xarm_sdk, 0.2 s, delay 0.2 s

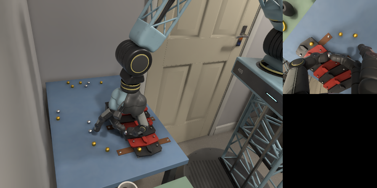R 674 143 58, 1 0 -100, 88 -47 1, 5, tips 0 -17 159, 30 95 176, 0 12 160, -30 97 175. Camera 743 665 555, -17 -83 -54, -99 13 11
arm.set_servo_cartesian([674.0, 143.3, 58.0, 179.7, -0.3, 61.7])
arm.set_gripper_position(29)
arm.move_thumb(0.0, -16.6, 158.5)
arm.move_index(30.3, 95.2, 176.1)
arm.move_middle(0.0, 11.9, 160.3)
arm.move_ring(-30.3, 96.5, 175.2)

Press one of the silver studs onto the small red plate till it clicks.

arm.set_servo_cartesian([644.0, 160.3, 55.7, 179.9, -0.2, 67.2])
arm.set_gripper_position(0)
arm.move_thumb(0.0, -9.2, 154.2)
arm.move_index(30.3, 95.8, 176.0)
arm.move_middle(0.0, 0.6, 153.9)
arm.move_ring(-30.3, 94.7, 175.7)
